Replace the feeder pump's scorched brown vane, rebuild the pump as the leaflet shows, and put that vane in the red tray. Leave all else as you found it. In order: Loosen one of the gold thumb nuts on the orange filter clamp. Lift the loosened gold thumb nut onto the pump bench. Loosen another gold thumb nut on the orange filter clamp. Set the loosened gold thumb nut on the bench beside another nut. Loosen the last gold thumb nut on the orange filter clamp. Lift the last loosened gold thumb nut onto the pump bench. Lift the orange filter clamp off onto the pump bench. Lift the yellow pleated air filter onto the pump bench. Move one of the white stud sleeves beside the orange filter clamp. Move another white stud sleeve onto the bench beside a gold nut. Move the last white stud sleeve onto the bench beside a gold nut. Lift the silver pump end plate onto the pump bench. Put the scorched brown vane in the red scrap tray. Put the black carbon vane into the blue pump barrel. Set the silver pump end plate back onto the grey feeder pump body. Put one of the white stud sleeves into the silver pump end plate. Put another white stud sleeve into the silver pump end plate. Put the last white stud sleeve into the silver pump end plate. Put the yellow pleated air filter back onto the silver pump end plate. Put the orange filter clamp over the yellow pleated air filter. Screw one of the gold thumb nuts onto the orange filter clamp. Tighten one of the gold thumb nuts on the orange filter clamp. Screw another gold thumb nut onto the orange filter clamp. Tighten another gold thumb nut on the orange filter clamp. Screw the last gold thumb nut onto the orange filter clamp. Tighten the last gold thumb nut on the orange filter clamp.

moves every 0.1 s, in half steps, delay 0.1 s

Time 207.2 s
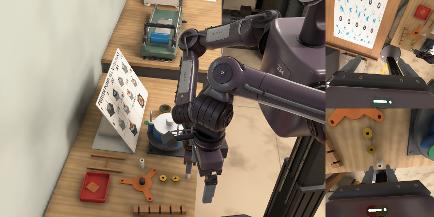C541 R540794497500600500511500599036e540687563 L533676391500600501486499599110e603604365

hold
hold
hold
R502510501
R502522501
R503530502
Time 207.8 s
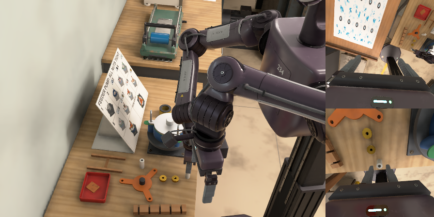C541 R540795498500600500511500599036e540688563 L533676391500600501486499599110e603604365

R502532501e500510486
R502526501e497506486
R502516501
R502508501
hold
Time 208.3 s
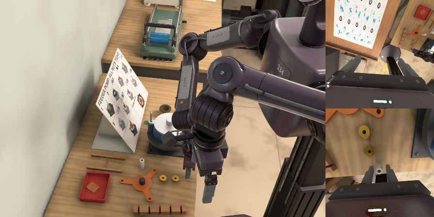C541 R540802498500600500511500599036e540690560 L533676391500600501486499599110e603604365

hold
hold
R501500503500500500464
hold
R502498501
hold
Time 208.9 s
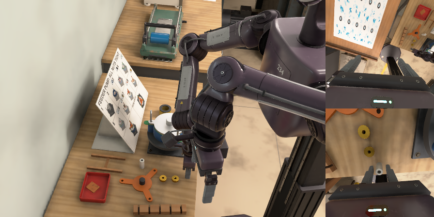C541 R540802498500600500511500599035e540690560 L533676391500600501486499599110e603604365

hold
hold
R502488501
R502470501
R499446504
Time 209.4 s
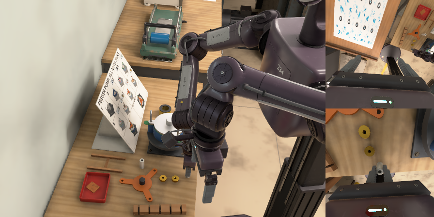C541 R540800498500600500511500599019e540690561 L533676391500600501486499599110e603604365

R498420511
R496406517
R493402524
R490402537
R486404546
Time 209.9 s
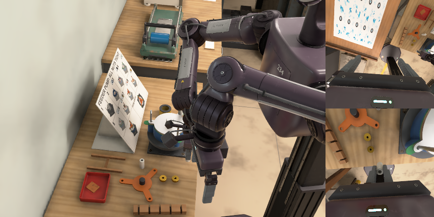C541 R538777502500600500511500599019e539680569 L533676391500600501486499599110e603604365

R481412554
R478420562e522434553
R477430571e530430553
R474444576e543446555
R476468568
